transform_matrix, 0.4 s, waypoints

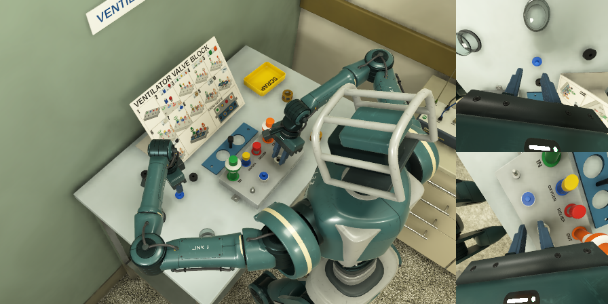R 348 -45 111, 0 22 -97, 100 1 1, 24. L 464 288 111, 0 -10 -99, 100 -2 0, 38. Base. Camera -213 564 1299, 47 -33 -82, -59 -81 -1
right matrix: -0.013 1.000 0.004 0.348 0.975 0.012 0.222 -0.045 0.222 0.006 -0.975 0.111; gripper: 0.024
left matrix: 0.023 1.000 0.000 0.464 0.994 -0.023 -0.104 0.288 -0.104 0.002 -0.995 0.111; gripper: 0.038
base: 0.000 0.000 0.000

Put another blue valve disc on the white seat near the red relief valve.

right matrix: -0.040 0.999 -0.001 0.361 0.976 0.039 0.214 -0.190 0.214 0.008 -0.977 0.135
left matrix: 0.006 1.000 0.004 0.480 1.000 -0.006 0.006 0.276 0.006 0.004 -1.000 0.055
